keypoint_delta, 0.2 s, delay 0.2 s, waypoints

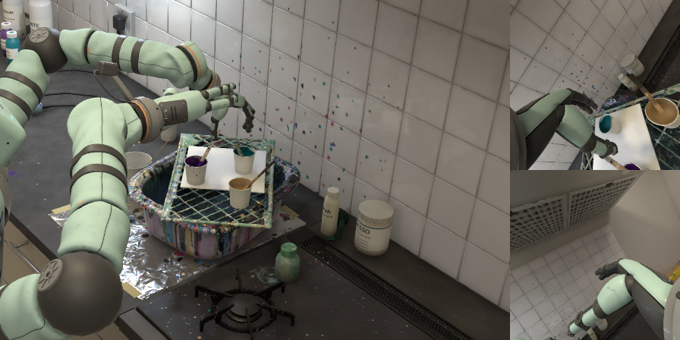R -54 546 1154, 19 19 96, 98 -15 -16, 81, tips 13 -10 103, 18 89 104, 3 90 105. L -3 808 1525, 2 99 12, -88 8 -48, 64, tips 13 -1 104, 18 -77 105, 3 -77 105. Camera 1052, 3 51 86, 100 -6 0

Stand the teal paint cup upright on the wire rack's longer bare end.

R500500500499501500499501500 L533528515480489550487499510t500499501i500500500m500500500
